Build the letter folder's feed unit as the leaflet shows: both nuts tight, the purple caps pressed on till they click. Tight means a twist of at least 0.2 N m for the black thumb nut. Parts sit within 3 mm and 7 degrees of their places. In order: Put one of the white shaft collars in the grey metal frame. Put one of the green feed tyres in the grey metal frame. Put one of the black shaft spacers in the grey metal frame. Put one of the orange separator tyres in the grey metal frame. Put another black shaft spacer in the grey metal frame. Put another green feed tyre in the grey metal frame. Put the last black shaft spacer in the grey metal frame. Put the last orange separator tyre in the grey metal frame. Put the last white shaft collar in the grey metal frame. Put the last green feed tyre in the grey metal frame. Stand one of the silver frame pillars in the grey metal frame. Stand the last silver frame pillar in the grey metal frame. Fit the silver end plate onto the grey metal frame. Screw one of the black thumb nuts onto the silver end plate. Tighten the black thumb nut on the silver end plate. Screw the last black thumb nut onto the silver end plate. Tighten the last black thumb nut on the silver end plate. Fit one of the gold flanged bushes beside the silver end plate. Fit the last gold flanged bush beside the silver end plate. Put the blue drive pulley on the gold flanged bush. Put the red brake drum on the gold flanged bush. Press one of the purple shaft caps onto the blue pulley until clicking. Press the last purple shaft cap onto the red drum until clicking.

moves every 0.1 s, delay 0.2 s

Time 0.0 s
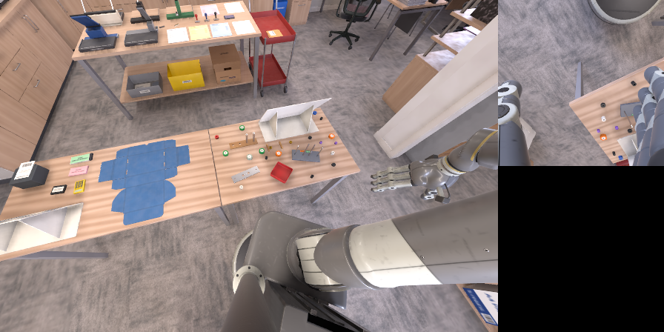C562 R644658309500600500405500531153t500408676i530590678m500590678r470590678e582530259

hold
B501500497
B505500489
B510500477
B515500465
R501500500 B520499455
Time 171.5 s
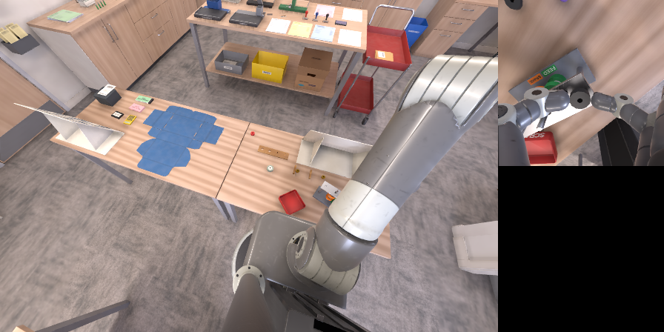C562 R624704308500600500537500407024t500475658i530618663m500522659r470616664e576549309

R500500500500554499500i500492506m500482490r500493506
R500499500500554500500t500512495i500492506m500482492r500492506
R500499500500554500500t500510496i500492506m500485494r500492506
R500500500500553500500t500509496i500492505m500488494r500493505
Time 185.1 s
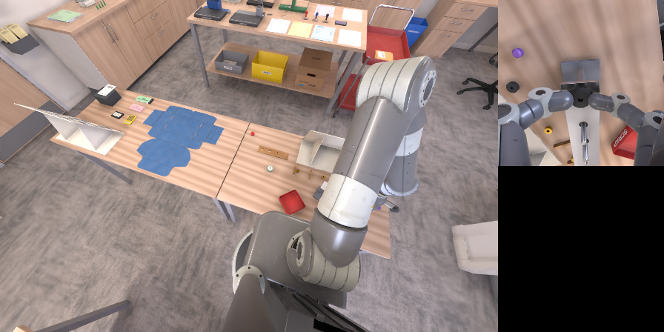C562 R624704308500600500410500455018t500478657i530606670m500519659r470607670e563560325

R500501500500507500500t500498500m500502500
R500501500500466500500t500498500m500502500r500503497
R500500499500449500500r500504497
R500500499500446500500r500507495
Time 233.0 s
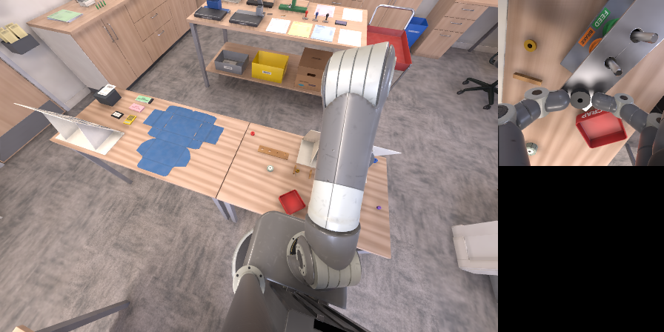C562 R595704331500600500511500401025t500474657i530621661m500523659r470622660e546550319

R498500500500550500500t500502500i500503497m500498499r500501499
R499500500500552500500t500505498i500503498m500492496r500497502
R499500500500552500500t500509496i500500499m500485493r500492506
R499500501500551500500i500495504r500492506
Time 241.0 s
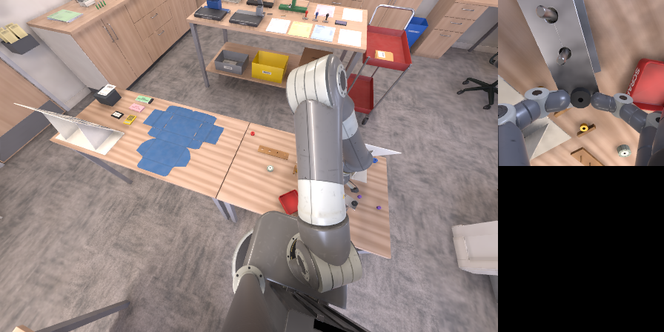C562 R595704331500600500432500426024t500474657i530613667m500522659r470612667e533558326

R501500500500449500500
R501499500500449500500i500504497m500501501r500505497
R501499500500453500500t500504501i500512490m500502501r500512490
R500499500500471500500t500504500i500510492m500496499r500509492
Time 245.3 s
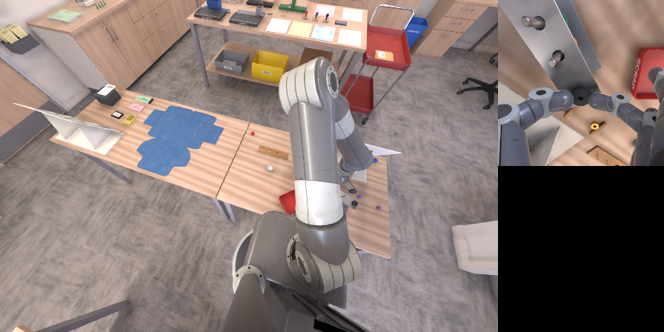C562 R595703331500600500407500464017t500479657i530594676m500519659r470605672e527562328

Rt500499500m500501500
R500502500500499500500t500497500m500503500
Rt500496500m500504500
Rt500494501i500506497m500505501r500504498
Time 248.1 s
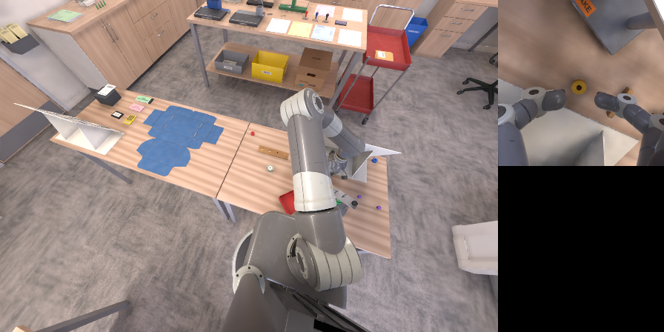C562 R606726355497600495401496486033t500471658i530625657m500527660r470625657e535592344

R500514499t500504500m500496500
R499509500t500505500m500495500
R500505500t500505500m500495500
Rt500504500m500495500
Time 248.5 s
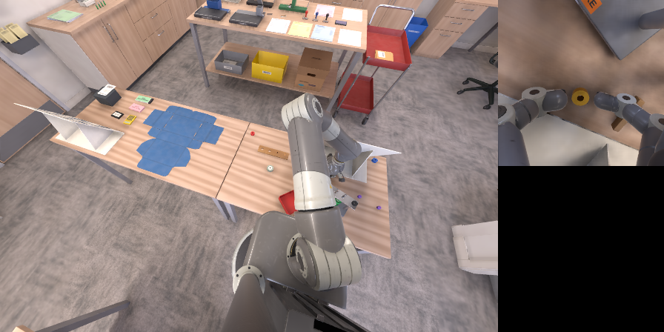C562 R606732355497600494401496486026t500474658i530625657m500523660r470625657e536597345

R500501500m500495500
Rt500503500
Rt500503500
R500499500t500501499i500499501m500496498r500499501
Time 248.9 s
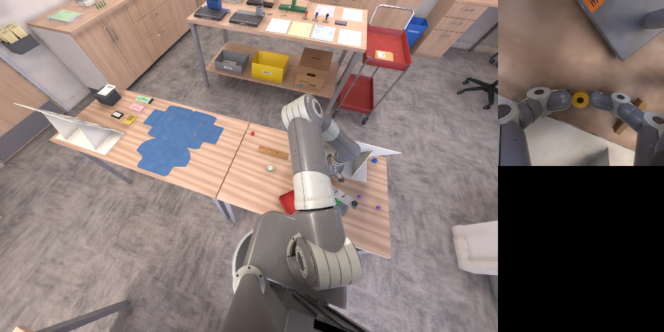C562 R606732355497600495401496486018t500477658i530625657m500519660r470625657e536597345

R500495500t500507496i500494505m500486493r500494505
R500488500t500512493i500493506m500478487r500493506
R500478500t500512493i500493506r500492506
R500468500t500512494i500492506m500481490r500492506
R500458499t500510496i500492506m500484492r500492506
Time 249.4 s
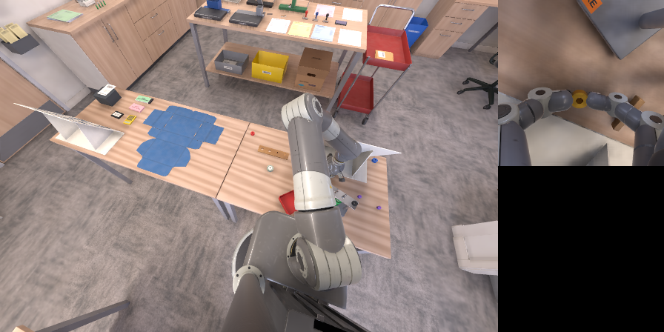C562 R606726355497600495401496486014t500478657i530619662m500516659r470618662e535593344

R500451499t500509496i500492506m500485493r500492505
R501446498499499500500t500508497i500492505m500487494r500492505
R502446492499495500500t500506497i500492505m500489495r500492505e485472485
R505459473499485501500t500505498i500494504m500490496r500492505e492473485
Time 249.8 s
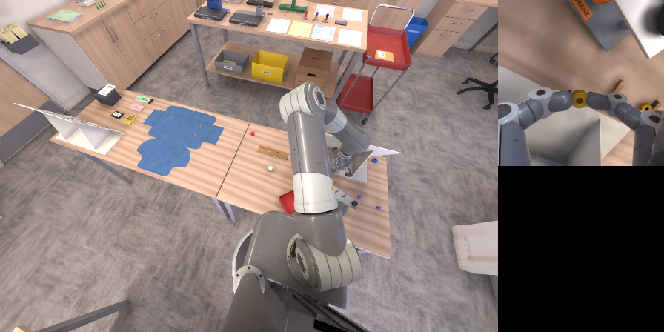C562 R606708355497600495401496486014t500479657i530610668m500516659r470609669e531578338

R508475454499474501500i500494503m500492496r500492504
R511485444499469501500t500504498i500496502r500493503
R511490442499468501500t500503499m500493497r500495502
R509497447499470501500i500497501m500494497r500496502e529466477
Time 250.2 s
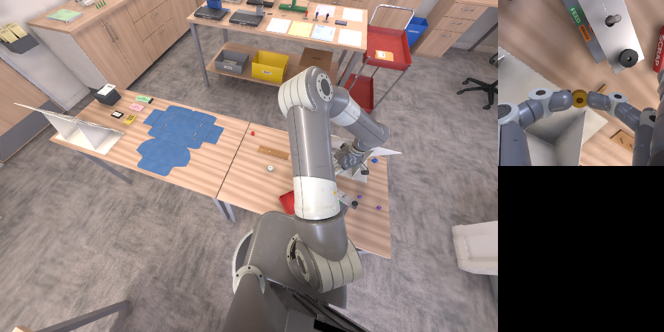C562 R609692337499600494412496453015t500478657i530601674m500517660r470598675e532564330

R507504454499474501500e530474481
R506509469499483500500t500503499i500497501r500499501e522489491
R503512484499492500500i500497501
R500508494499497500500
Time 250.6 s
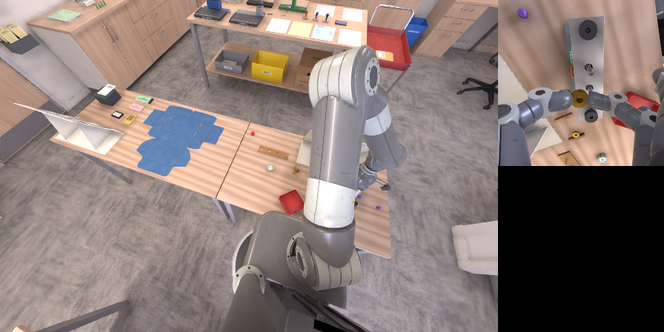C562 R612692319500600494434495425016t500478658i530598675m500517660r470595676e544553322

hold
hold
hold
R500501501
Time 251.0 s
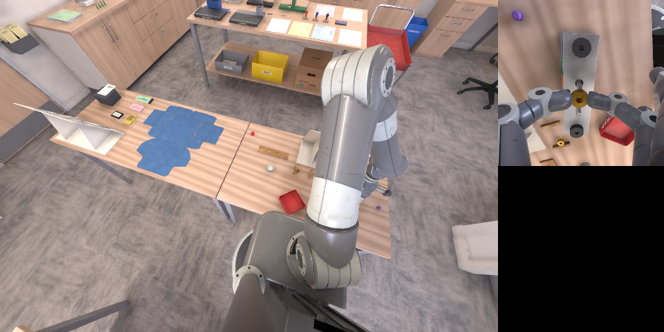C562 R613695316500600493438495422016t500478658i530595676m500517660r470595676e546554323

R500503500
R499504499
R499504499
R500505500
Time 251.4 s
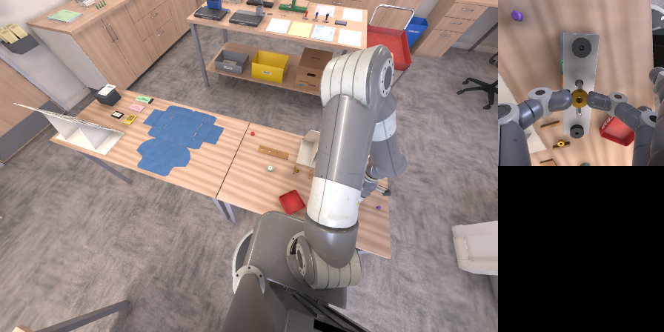C562 R613696316500600493437495422016t500478658i530595676m500517660r470595676e546554323

R500505500
R500505500
hold
hold
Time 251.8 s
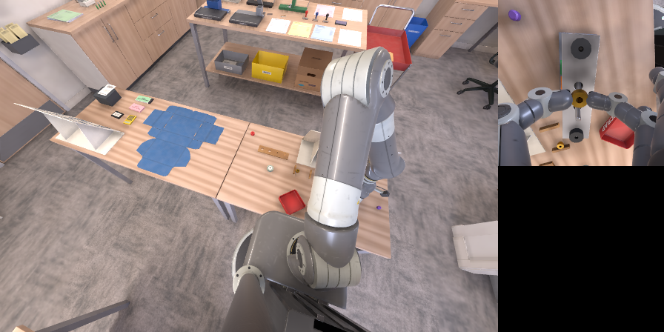C562 R613698316500600493437495422016t500478658i530595676m500517660r470595676e547555324

hold
R500505500
R500510500
R501511500
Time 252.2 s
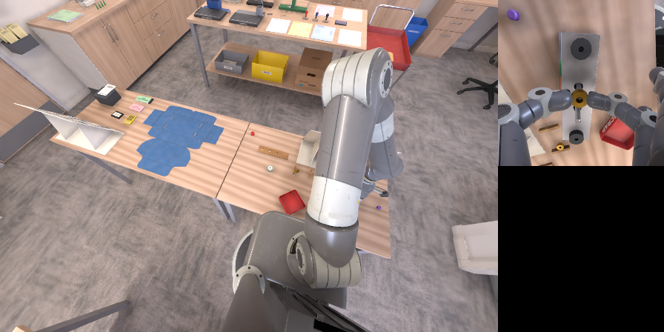C562 R613700316500600493437495422016t500478658i530595676m500517660r470595676e548556325

R500510500t500503499m500495498
R500507500t500501499m500498499
R500503500t500499500m500501500
Rt500498500m500502500
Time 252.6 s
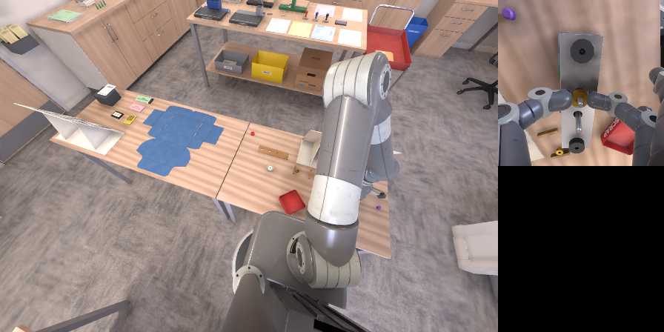C562 R613704316500600493437494422016t500477658i530595676m500517660r470595676e550559327

R500500500t500496500m500503500
Rt500495500m500504499
Ri500514493m500506500r500514492
Rt500499500i500520489r500522487
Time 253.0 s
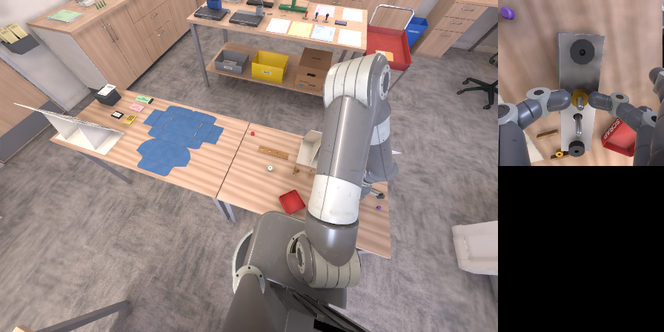C562 R613704316500600493437495422023t500474658i530595676m500520660r470595676e550559327

R500498500i500519488r500523486
R500490500i500515489m500501500r500515489
R498480502i500511492r500508493
R491470509500498500500i500507494r500505496
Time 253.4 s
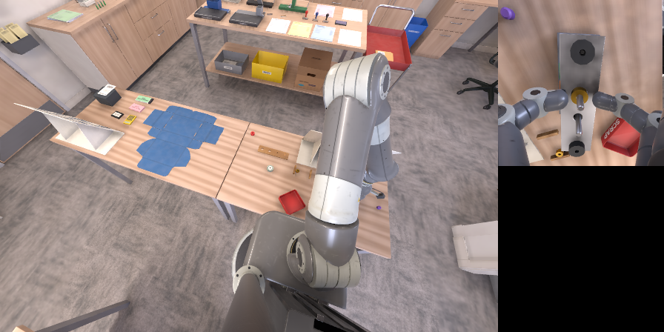C562 R613702316500600493437495422029t500473658i530617663m500525660r470620661e549558326

R482467519500496500500t500498500i500503497m500502500r500503497
R472483531500494500500i500502498r500505496
R465505539501492501500i500503497
R464521542501492501500
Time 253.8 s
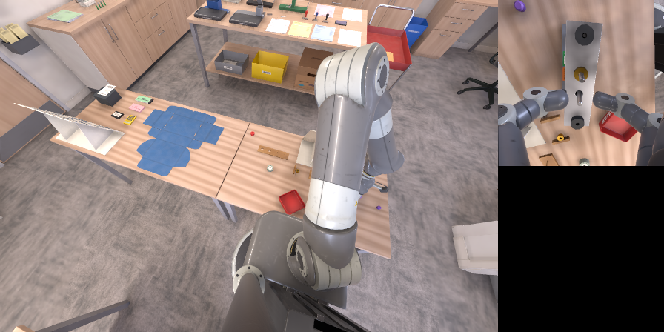C562 R607691322501600494441495420030t500472658i530621661m500526660r470622660e537551320

R466527540501493501500i500505496
R466531538501493501500i500503497
R466533538502493501500i500504496
R467534537502492501500i500502498
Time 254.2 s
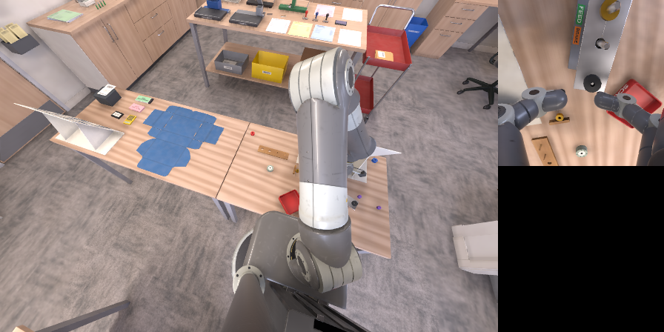C562 R590702342500600495451495413033t500471658i530623658m500527661r470624657e528559326

R467533536502492501500i500501499
R469531534502494501500
R474527530502495501500
R481519522502495501500
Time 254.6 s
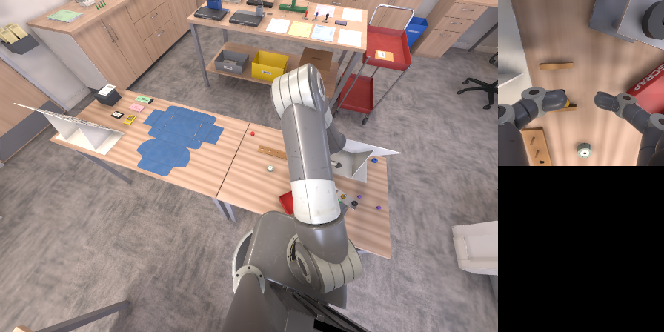C562 R576717358499600496461496408033t500471658i530624657m500527661r470624657e521571332

R488512514
R495506507501499500500
hold
hold
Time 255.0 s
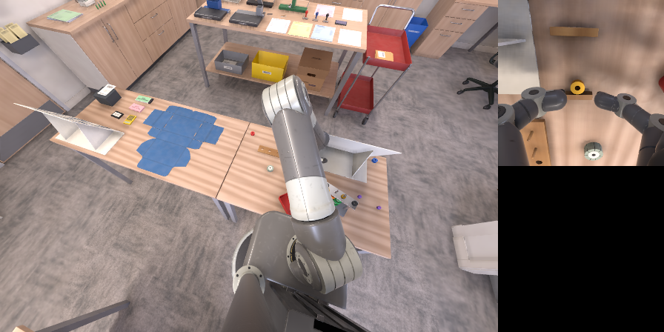C562 R569723365499600497465497406033t500471658i530624657m500527661r470624657e518576334

R500499499
R500501500
R500510500
R500518500500499500500
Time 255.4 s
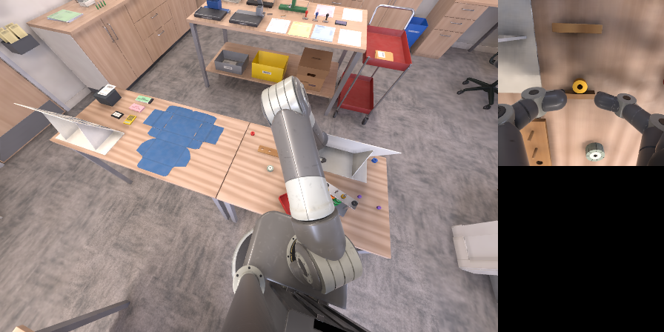C562 R569723365499600497466497406033t500471658i530624657m500527661r470624657e518576335

R501518499
R501514500t500504500m500495499
R500509500t500505500
R500505500m500495500
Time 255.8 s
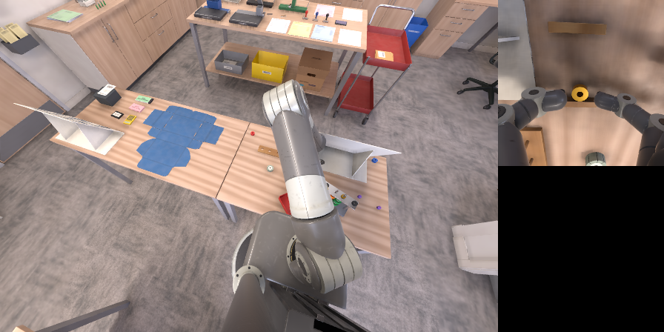C562 R570731365499600497466497406031t500471658i530624657m500526660r470624657e520582337

R500502500t500504500m500495500
Rm500495500
Rt500503500
Rt500503500
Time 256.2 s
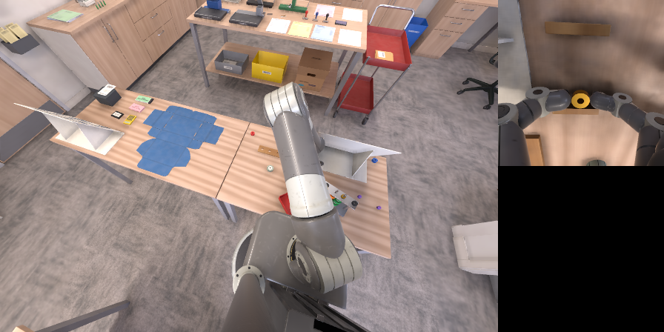C562 R570732365499600498466497406021t500476658i530624657m500520660r470624657e520583338

Rt500502498i500499501m500495497r500499501
R500495499t500508496i500494505m500485492r500496504
R500487499t500513492i500493506m500477486r500493506
R501476500t500512494i500492506m500480489r500491507
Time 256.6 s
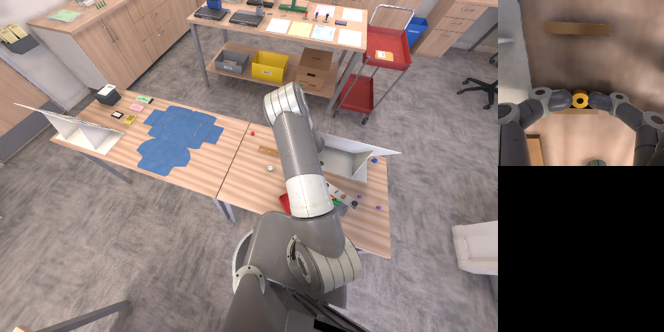C562 R569731365499600497466497406016t500478657i530623658m500517659r470623658e520582337

R503469497500501500500i500492506m500481490r500491507
R512466485499503500500t500510496i500492506m500483492r500494504
R523466473499506501500t500509496i500492505m500485493r500497502
R529465466499508501500t500508497i500492505m500487494
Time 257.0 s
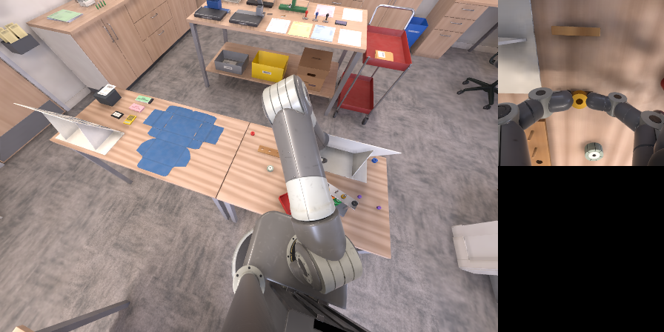C562 R572718362499600498464497407014t500478657i530613666m500516659r470609670e519572332

R532464464499508500500t500506497i500492505m500489495r500502499
R531464463499508500500t500505498i500492505m500491496
R531464463499508501500t500504498i500492504m500492496
R533467462499509501500t500503499i500494503m500494497
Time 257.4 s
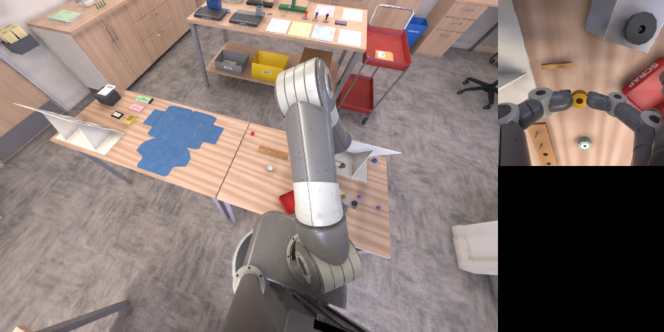C562 R585702346498600498453497412015t500478657i530603672m500516660r470607671e527558325

R534473461499509500500i500495502
R533486461498509500500t500503499m500495497
R530500465498508500500
R522510476499506500500
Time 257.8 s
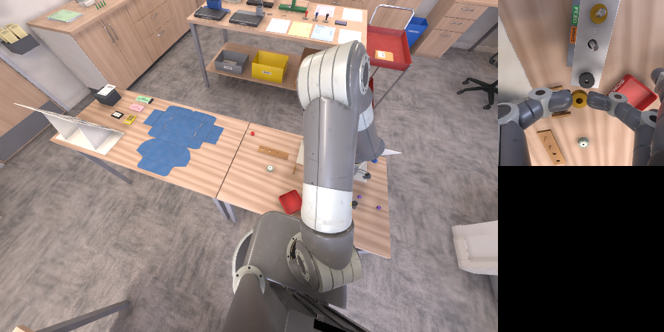C562 R601691328497600497440496420016t500478658i530596676m500517660r470608670e535550319

R512512487m500494497
R504508495t500504498m500493496
Rm500492496
Rt500505498i500499501
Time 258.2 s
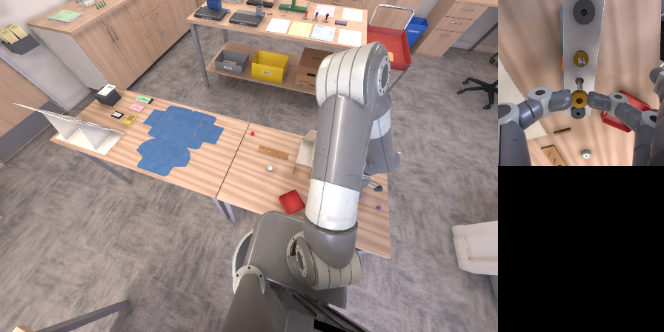C562 R606695322497600497438495422016t500478658i530596676m500516660r470608670e543552321

Rt500506498m500491496
Rm500490496
R499502499
R499504499m500491496
R499504499
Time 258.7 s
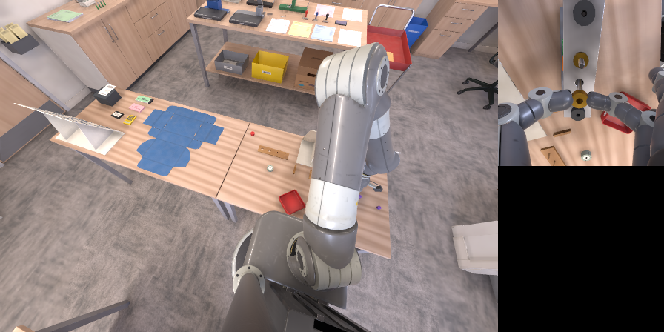C562 R606696322497600497438495422015t500478658i530595677m500516660r470608670e543552322

R500504500t500504498m500492496
R500505500m500493497
R500505500m500494497
hold
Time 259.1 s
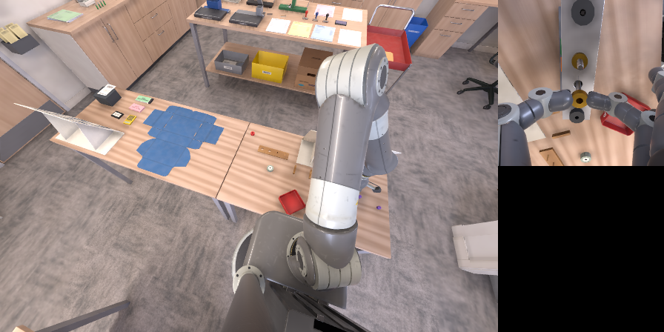C562 R605697322497600497438495422015t500478658i530595677m500516660r470608670e543554323

Rt500503499i500501499
Ri500502499
hold
hold
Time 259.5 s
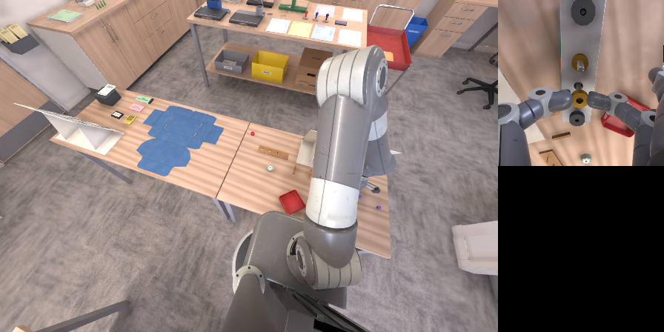C562 R605698322497600497438495422016t500478658i530595676m500517660r470608670e544554323

R500506500
R500511500
R501512500e508506504
R501510500t500503499m500495498e507505504
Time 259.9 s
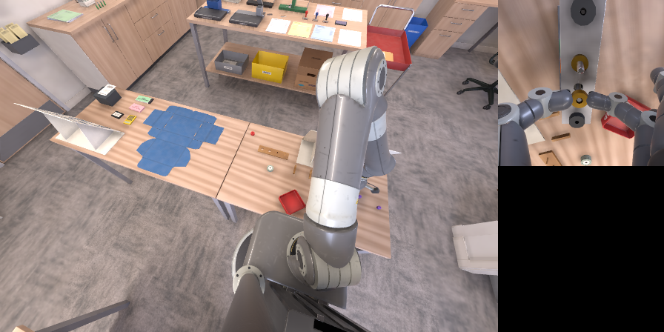C562 R605702322497600497438495422016t500478658i530597676m500517660r470608670e545556324

R500507500t500501499m500498499e504504503
R500504500t500499500m500501500e502502502
Rt500498500m500502500e501500500
Rt500496500m500503500
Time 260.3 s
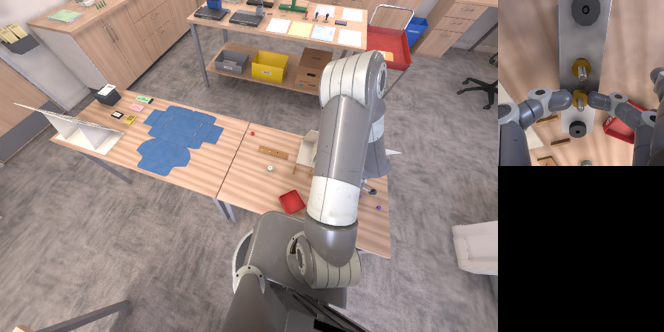C562 R606704322497600497438495422018t500477658i530597676m500518661r470608670e547557326

Rt500495500m500504499
Rt500495500i500514492m500506499r500508494
Rt500497500i500518489m500504500r500512491
R500498500i500521486r500512491
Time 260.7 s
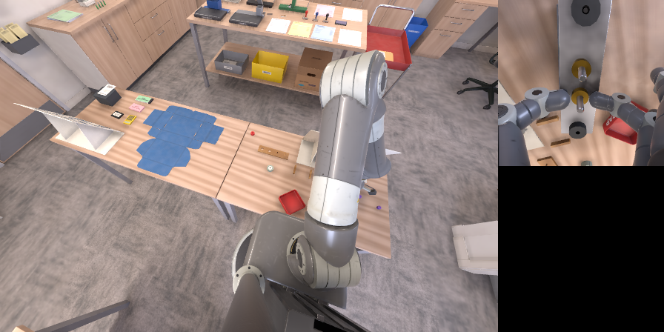C562 R606704322497600497438496422028t500472658i530604672m500523660r470612668e547557325

R500488500t500501500i500514490r500508493
R500479500i500510492r500505495
R500476499r500505496
R500479500t500501500i500503497
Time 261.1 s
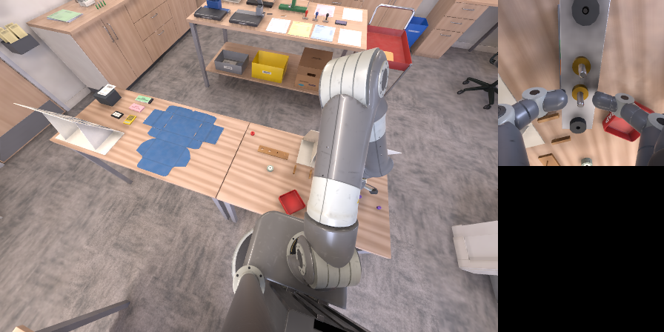C562 R606699322497600497438496422029t500472658i530621660m500524660r470619662e545554323

R500488500
Ri500501499r500504496
hold
Rr500504497
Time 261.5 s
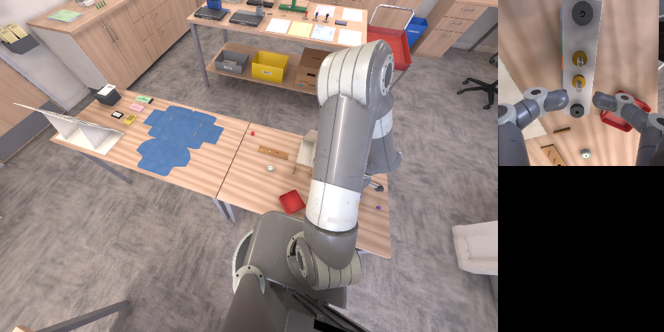C562 R606693322497600497438496422028t500473658i530624657m500524660r470622659e542550320

Ri500501500r500505496 B501500500
Rr500503497 B510500500
B524500500
B537500500
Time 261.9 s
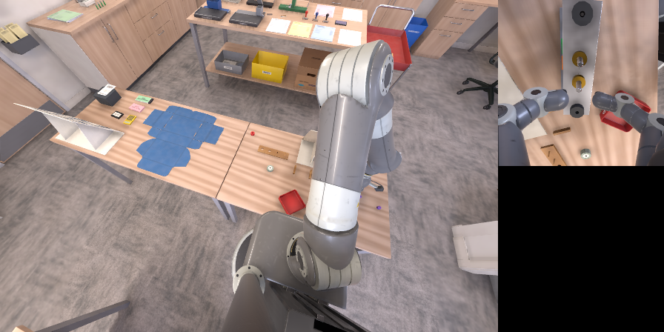C561 R606693322497600497438496422028t500473658i530625656m500524660r470625657e543551321

Rr500503498 B542500500
B536500500
Rr500502498 B522500500
hold
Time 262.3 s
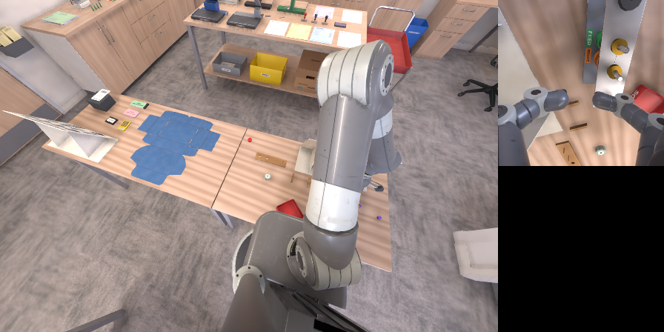C562 R605694321497600496438495422028t500473658i530625657m500524660r470624657e541551318

hold
hold
hold
hold
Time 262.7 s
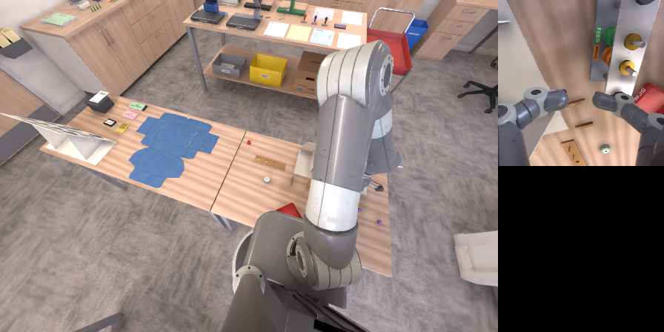C562 R606693322497600497438496422028t500473658i530625657m500524660r470625656e542551320

hold
R508498494500498500500t500497500m500504500
R518496488500496500500t500494500m500507500
R532493481500494500500
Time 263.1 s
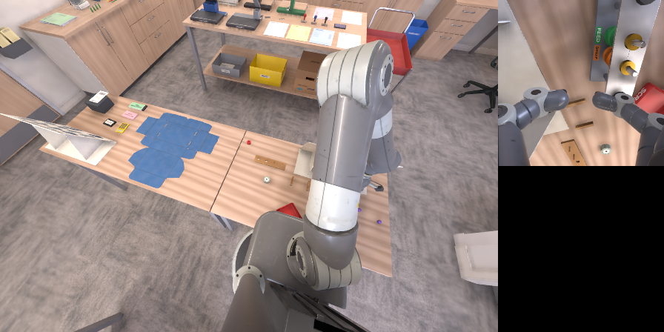C562 R608693320497600496439495421031t500472658i530625657m500526660r470625656e544550320

R543491475500492500500
R550492476500491500500
R555493480501490500500
R557496484500490500500
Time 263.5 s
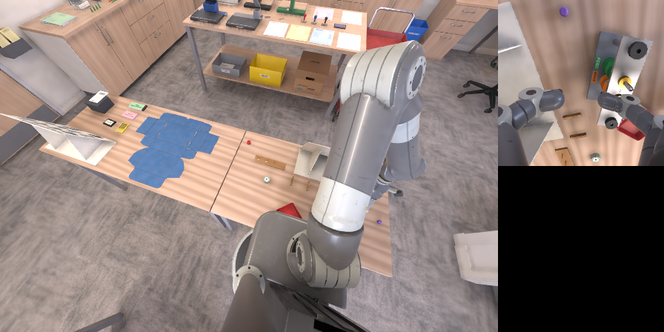C562 R624690312497600496448495414040t500468658i530625657m500531660r470625656e557550318

R558498489500490499500
R558501497500490499500
R558504504500491499500
R557508511501490499500
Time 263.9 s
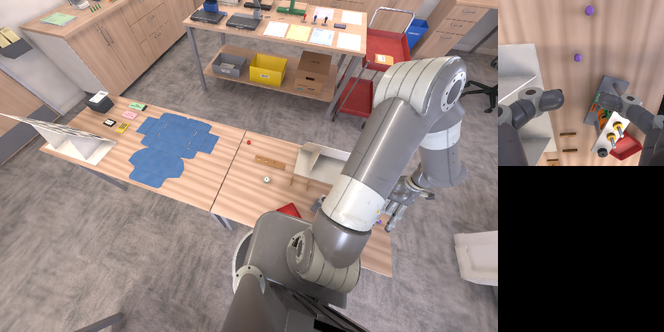C562 R650689307498600496463496407041t500467658i530625657m500531660r470625656e576557317

R555512519501490499500
R550515526501490499500
R544518533501490499500
R538521540501490499500
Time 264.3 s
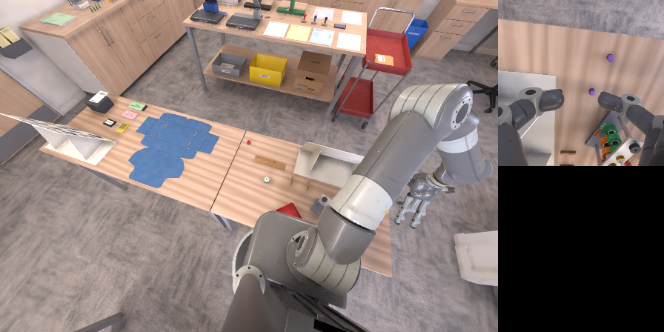C562 R677695316498600496479496402041t500467658i530625657m500531660r470625656e593571318

R531524545501490499500
R523526550501490498500
R515527552502490498500
R506528553502490499500
